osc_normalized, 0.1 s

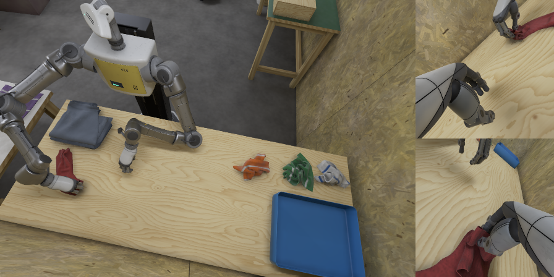R 668 -143 36, 0 -3 -100, 8 100 -3, 0, tips 17 43 133, 24 59 135, 10 59 136, -12 53 132. L 499 98 71, 0 0 -100, -98 21 0, 43, tips 14 -21 134, 25 -80 135, 6 -81 135, -11 -81 131. Base. Camera 766 507 1150, -43 -1 -90, -17 98 8

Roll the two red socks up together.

[0.002, -0.014, 0.012, 0.095, -0.008, 0.000, 1.00, 0.000, 0.000, 0.000, 0.000, -0.007, -0.003, 0.000, 0.000, 0.000, 0.000, 0.000, 0.000, 0.000, 0.000, 0.000, 0.000, 0.000, 0.000, 0.17, 0.000, 0.000, 0.000, 0.000, 0.000, 0.000, 0.000, 0.000, 0.000, 0.000, 0.000, 0.000, 0.000, 0.000, 0.000]
